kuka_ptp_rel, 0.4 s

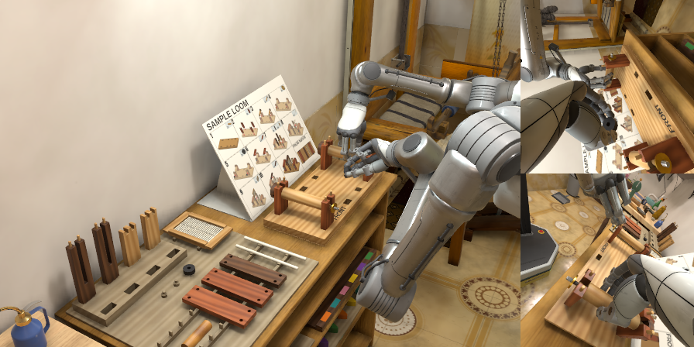R joints 59 21 -42 74 83 -89 -61, 663 -20 849, 3 -8 -100, -39 92 -9, 26, tips 15 26 134, 25 68 135, 7 68 135, -11 47 60. L joints 14 18 -52 132 -32 -89 -16, 519 130 912, 62 57 -55, -67 74 1, 21, tips 15 -31 134, 26 -68 135, 7 -69 135, -11 -46 61. Torso joints 707. Base. Camera -424 1069 1678, 71 -49 -51, -58 -82 -2

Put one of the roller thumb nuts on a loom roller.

R: PTP_REL {A1 -0.01, A2 -0.03, A3 -0.02, A4 -0.08, A5 -0.02, A6 0.03, A7 -0.06}
R: GRIP(11.0)
L: PTP_REL {A1 -1.16, A2 -0.32, A3 -11.35, A4 -12.68, A5 -21.90, A6 15.92, A7 11.32}
L: GRIP(5.9)
L: SET_thumb({thumb_x 0.0, thumb_y -0.9, thumb_z -0.9})
